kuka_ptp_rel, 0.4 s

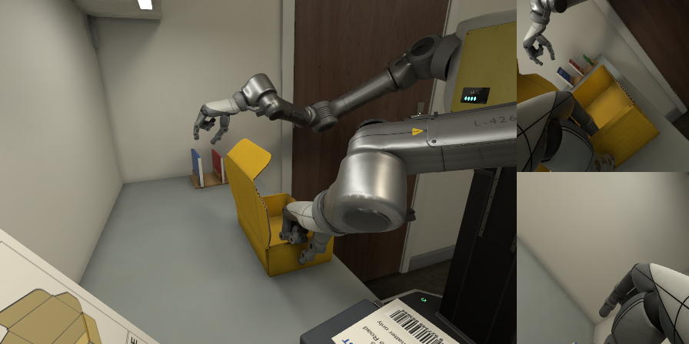R joints 37 45 -28 94 11 -64 34, 791 -395 181, 37 -29 -88, 93 5 38, 22, tips 14 24 134, 16 78 136, 7 47 80, -11 43 71. L joints 69 44 -78 83 117 -37 -61, 691 71 34, 13 -18 -98, 0 98 -18, 0, tips 17 -43 132, 18 -63 134, 7 -49 67, -11 -46 60. Torso joints 765. Base. Camera 892 441 343, -30 -90 -32, -95 32 -2

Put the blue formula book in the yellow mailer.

R: PTP_REL {A1 2.70, A2 4.20, A3 -0.91, A4 -11.04, A5 9.73, A6 4.86, A7 -10.07}
